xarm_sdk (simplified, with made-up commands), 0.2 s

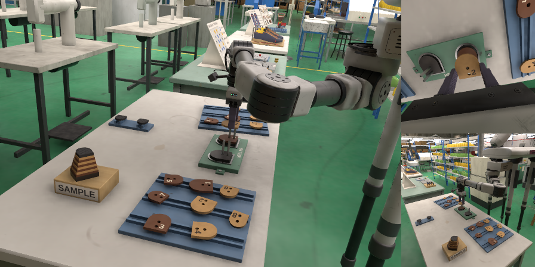R 590 -26 90, 0 -1 -100, 11 -99 1, 52. Base. Camera 345 1025 494, 29 -87 -39, -93 -35 8
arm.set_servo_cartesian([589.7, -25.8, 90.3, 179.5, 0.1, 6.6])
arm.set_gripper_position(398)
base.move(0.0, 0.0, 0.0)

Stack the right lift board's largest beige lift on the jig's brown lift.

arm.set_servo_cartesian([589.7, -25.8, 85.2, 179.5, 0.1, 6.6])
arm.set_gripper_position(332)
base.move(-0.2, 0.1, 0.0)
